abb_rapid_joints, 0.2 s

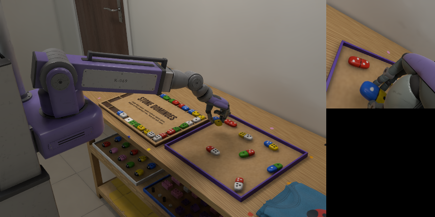R joints 15 73 18 -9 -37 14, 619 -151 82, 0 -1 -100, 92 -40 0, 24, tips 15 25 122, 24 64 123, 6 65 123, -8 29 64, -17 31 56. Torso joints 688. Base. Camera -303 -1089 883, 50 72 -49, 80 -60 -6
MoveAbsJ [14.6,73.1,17.7,-9.2,-36.8,14.1], vmax, fine, tool0;
g_MoveTo 23.9;
Set_thumb [15.2,25.2,122.0];
Set_index [24.0,63.6,123.0];
Set_middle [6.2,64.5,123.0];
Set_ring [-7.8,28.5,64.1];
Set_little [-17.1,31.1,56.3];
Set_torso [688.0];
Set_base [0.0,0.0,0.0];

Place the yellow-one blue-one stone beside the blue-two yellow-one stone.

MoveAbsJ [7.2,72.9,11.4,-12.7,-37.4,20.7], vmax, fine, tool0;
g_MoveTo 9.1;
Set_thumb [16.3,38.2,118.7];
Set_index [23.2,58.3,121.2];
Set_middle [6.0,58.6,120.9];
Set_ring [-8.0,28.6,62.8];
Set_little [-16.7,31.1,56.9];
Set_base [0.0,-0.1,0.0];
